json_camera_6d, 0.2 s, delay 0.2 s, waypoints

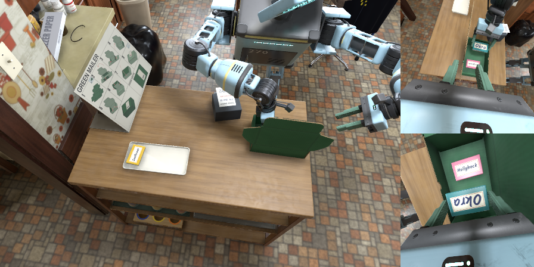R 293 -37 1083, 31 54 79, -18 84 -51, 90. L 467 -39 866, -69 27 67, 18 -84 51, 40. Base. Camera 1879, -2 -52 -86
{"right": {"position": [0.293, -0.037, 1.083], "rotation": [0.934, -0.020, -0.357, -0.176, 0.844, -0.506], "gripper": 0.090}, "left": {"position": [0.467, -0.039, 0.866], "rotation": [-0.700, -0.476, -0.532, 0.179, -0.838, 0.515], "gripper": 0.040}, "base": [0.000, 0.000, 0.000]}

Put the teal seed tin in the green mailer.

{"right": {"position": [0.306, 0.007, 1.149], "rotation": [0.937, -0.046, -0.346, -0.146, 0.849, -0.508], "gripper": 0.101}, "left": {"position": [0.466, -0.039, 0.866], "rotation": [-0.700, -0.476, -0.533, 0.178, -0.838, 0.515], "gripper": 0.040}, "base": [0.000, 0.000, 0.000]}
